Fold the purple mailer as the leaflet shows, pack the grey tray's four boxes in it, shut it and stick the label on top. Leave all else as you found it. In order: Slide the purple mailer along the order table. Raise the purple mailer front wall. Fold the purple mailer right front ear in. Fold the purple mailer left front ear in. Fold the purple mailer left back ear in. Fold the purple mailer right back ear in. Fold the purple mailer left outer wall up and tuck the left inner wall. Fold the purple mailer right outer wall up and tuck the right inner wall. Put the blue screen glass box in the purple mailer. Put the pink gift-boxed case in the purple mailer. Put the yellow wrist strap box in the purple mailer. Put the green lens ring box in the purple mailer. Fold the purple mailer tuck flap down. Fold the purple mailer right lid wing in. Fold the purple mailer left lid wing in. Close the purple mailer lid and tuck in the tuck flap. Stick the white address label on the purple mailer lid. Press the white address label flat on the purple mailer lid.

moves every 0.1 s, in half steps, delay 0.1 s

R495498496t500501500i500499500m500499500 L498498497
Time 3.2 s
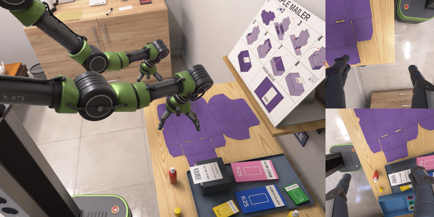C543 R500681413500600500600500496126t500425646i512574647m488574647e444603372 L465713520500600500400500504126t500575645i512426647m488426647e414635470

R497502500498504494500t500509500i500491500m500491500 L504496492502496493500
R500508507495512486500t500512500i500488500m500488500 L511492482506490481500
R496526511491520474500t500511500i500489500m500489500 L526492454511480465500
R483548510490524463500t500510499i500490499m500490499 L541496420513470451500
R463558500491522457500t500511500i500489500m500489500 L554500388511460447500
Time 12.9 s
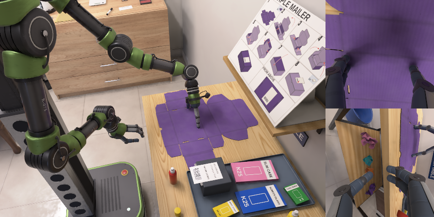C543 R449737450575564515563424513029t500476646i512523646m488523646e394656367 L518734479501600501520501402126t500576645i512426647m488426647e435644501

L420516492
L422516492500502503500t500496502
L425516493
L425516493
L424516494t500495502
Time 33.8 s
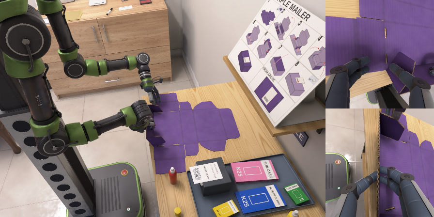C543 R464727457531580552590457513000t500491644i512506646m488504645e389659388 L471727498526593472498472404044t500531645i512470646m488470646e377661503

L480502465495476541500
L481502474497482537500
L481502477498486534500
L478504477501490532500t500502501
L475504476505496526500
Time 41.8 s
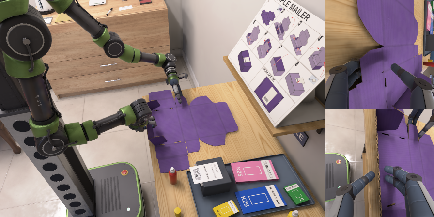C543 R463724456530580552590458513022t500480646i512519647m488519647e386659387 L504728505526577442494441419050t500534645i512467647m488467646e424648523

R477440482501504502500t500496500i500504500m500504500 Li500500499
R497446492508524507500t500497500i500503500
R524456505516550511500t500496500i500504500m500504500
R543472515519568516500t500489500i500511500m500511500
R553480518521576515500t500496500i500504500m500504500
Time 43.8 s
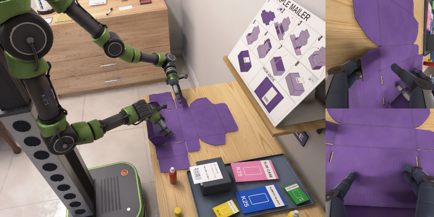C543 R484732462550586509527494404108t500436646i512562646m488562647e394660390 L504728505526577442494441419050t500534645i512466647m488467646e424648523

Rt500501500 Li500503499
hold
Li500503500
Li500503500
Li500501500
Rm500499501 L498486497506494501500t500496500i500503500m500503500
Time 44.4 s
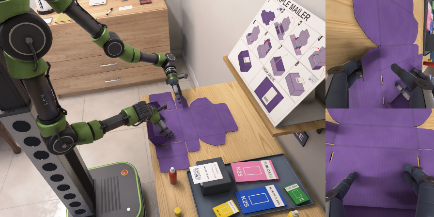C543 R484732462550586510527495404108t500437645i512562646m488563646e394660390 L504728505526577442494441419050t500534645i512466646m488467646e424648523

L496474491511490502500t500493499i500505499m500505499
L498464474522488506500t500488497i500510498m500509498
Rm500498501 L503462460528490511500m500508499
L508468454531492512500t500504501i500501500m500498501
L510480456530492510500i500499501
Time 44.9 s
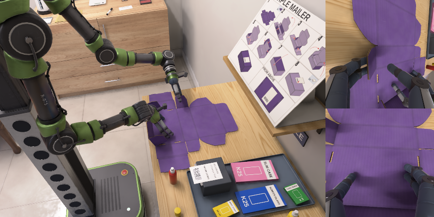C543 R484732462550586510527495404108t500437645i512562646m488563647e394660390 L504723501525585454502453412032t500523643i512473645m488474645e412655515

L509490458527494510500i500497502
L508496460526494508500t500502501i500500501
L510502453527494510500m500501501
Rt500501501 L510510446527494513500t500500501i500501500m500500501
L510518443523496515500t500496499i500504499m500503499
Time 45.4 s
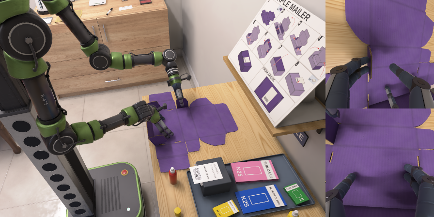C543 R484732462550586509527495404108t500437645i512562646m488563647e394660390 L506721492520595475509473404044t500530645i512469647m488469647e410656509

L511524447515498514500t500495499i500505499m500505499
L509528458507500512500
Rt500501501m500498500 L507528470503500510500t500496499i500504499m500505499
L503526480500500507500t500496499i500504499m500505499
L503522488t500495499i500504499m500506499
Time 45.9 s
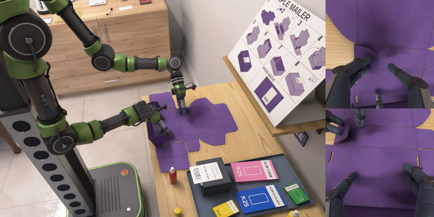C543 R484732462550586510527495404108t500437645i512562646m488562646e394660390 L508727482510598484513483402034t500525644i512475646m488473646e417654506

Rt500501501 L500514493498500501500t500503502i500499501m500501501
Rm500498501 Lt500504502
Lm500498501
Lm500499501
hold
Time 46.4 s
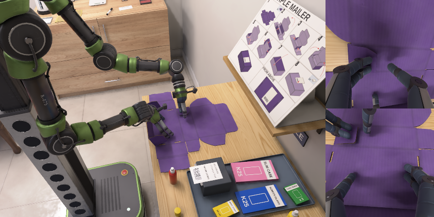C543 R484732462550586510527495404108t500436646i512562646m488562646e394660390 L508729481509598484513483402035t500527646i512475647m488475647e418653505

Rm500497501 L501498504t500499500i500501500
Rt500502501 L499488513501500504500
L498476524503500508500m500501500
L498468538509500513500t500495499i500503499m500504499
L496470552516500518500t500495500i500504500m500505500
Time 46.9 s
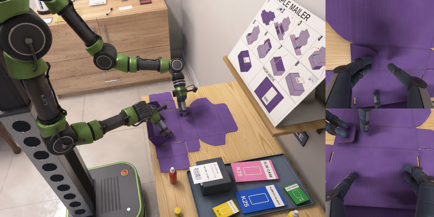C543 R484732462550586510527495404108t500437646i512562646m488562647e394660390 L507727483507599485513484402033t500526646i512475647m488475647e418653506

L502482573521500522500t500495500i500505500m500506500
Rt500502500 L504494584523500521500t500495500m500505500
L506500565518500514500t500495500i500505500m500506500
Lt500495500i500505500m500506500
Lt500495500i500505500m500505500
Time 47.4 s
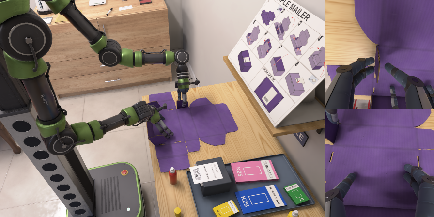C543 R484732462550586510527495404108t500437645i512562646m488562647e394660390 L508724498494600498514499401019t500518645i512481646m488483647e425650509

Lt500495500i500505500m500506500
Rt500502501 Lt500495500i500505500m500506500
Lt500495500i500505500m500506500
Lt500495500i500505500m500506500
Lt500495500i500505500m500506500
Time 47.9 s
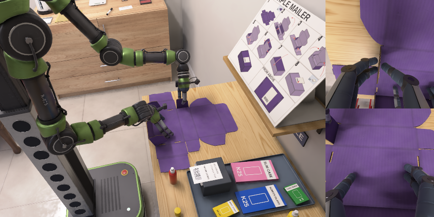C543 R484732462550586510527495404108t500437645i512562646m488562647e394660390 L508724498493600499514500401004t500511646i512488647m488491647e425650509

Lt500497500i500505500m500501499
Rm500496501 Lt500500499i500505500m500501499
Lt500495498i500503499m500506498
Lt500487494i500508496m500513495
Lt500479489i500513493m500517492
L501502502t500478488i500515492m500518491
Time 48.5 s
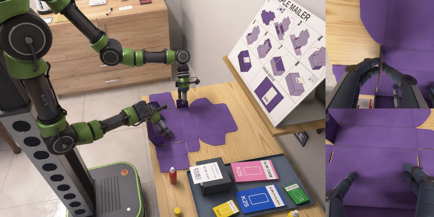C543 R484732462550586510527495404108t500437645i512562646m488562647e394660390 L508724498493600499514500401000t500508645i512493646m488493647e425650509

Rt500503502
Lt500480489
L501500502
hold
hold
L497498500500500493500
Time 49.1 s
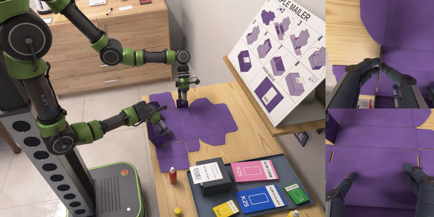C543 R484732462550586510527496404108t500437646i512562646m488562647e394660390 L508724499493600499514500401000t500507645i512493646m488493647e425650509

L492496499501500482500
Rt500502500 L483492497503500470500
Rm500495501 L478490497506500461500
L472488496506500454500
L469490495506500451500
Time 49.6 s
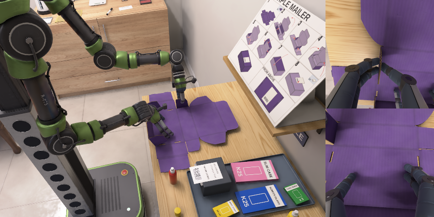C543 R484732462550586510527495404108t500437645i512562646m488562646e394660390 L506723498511599502514500401000t500507645i512493646m488493647e409656507

Rt500503501 L466492495506500451500
L466494495508500450500
L466496495508500450500
L465498493508500450500
L465502493506500451500
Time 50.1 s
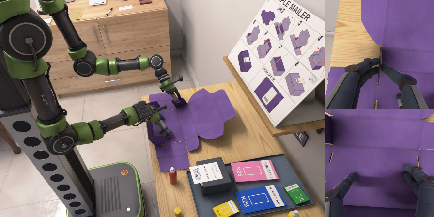C543 R484732462550586510527495404108t500437645i512562646m488562646e394660390 L500721498547588507514500401000t500507645i512493646m488493647e384661505

L466504495506500451500
L468508497505500456500
L468512497504500465500
L468514497
L465516496501500494500
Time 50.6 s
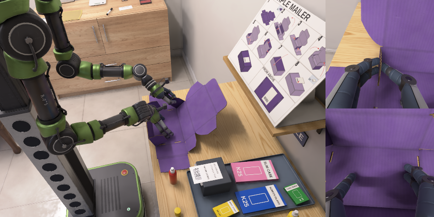C543 R484732462550586510527495404108t500437645i512562646m488562646e394660390 L495722497572569510514500401000t500507645i512493646m488493647e368660504

L464520494
L462524493499500506500
Rm500495502 L464528494498500507500
L466530495
Rt500504502 L472530496498500507500
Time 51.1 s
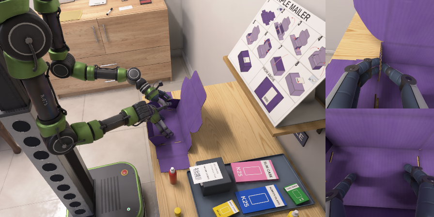C543 R484732462550586510527495404108t500437645i512562646m488562647e394660390 L488724496573568511515500401000t500507645i512493645m488493647e363659504

L478528497
L485524496
L488520497499502506500
hold
Rt500503500i500498500m500498500 L494512499
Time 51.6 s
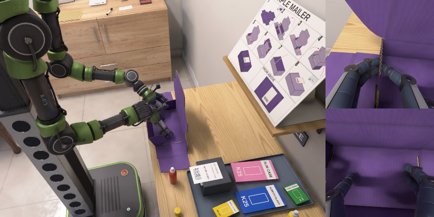C543 R484732462550586510527495404108t500437646i512562646m488562647e394660390 L485727495572569510514500401000t500507645i512493645m488493647e362659504

Rt500506501i500495501m500496501
Rt500508501i500494501m500494501
Rt500507501i500496501m500495501
Rt500504501i500501500m500496500 Lt500478487i500516492m500521489
Rt500503501 L496512501t500476485i500518491m500523488
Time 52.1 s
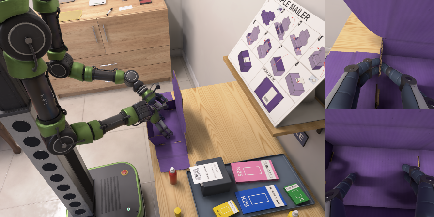C543 R484732462550586510527495404105t500438645i512557647m488563647e394660390 L485728496572569510514500401000t500507645i512493645m488493647e362659504

R500514493493498500500t500502501i500503500m500497501 L496514501t500475485
R506498481494492502500m500498501 L496516501
R516476464494484502500t500505501i500497500m500496501 Lm500523487
R531448435495476504500t500516502i500489500m500490501
R544424408501472504500t500525501i500480501m500482502
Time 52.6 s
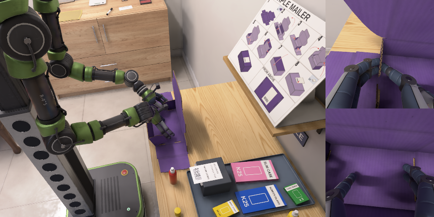C543 R486729457548587512534494406098t500442646i512556647m488558647e393660391 L485728496572569510514500401000t500507645i512494645m488493647e362659503

R548422383505470506500t500531498i500476499m500476500
R541438390508476504500t500498498i500499499m500500498
R525464429t500496499i500499499m500499498
R510486470501494502500t500500499i500495500m500494499
Rt500512500i500488500
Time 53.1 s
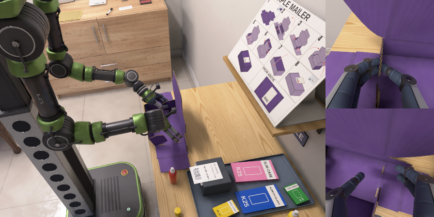C543 R493718439543587523548499412068t500457646i512541647m488544647e394660395 L485728496572569510514500401000t500507645i512494645m488493647e362659503

Ri500488500m500488500
Rt500505500i500494500m500494500
Rt500504500i500496500m500495500 L500500500500500500500
Rt500503499i500498499m500498499 Li500517493m500524487
Rt500514497i500489498m500490498
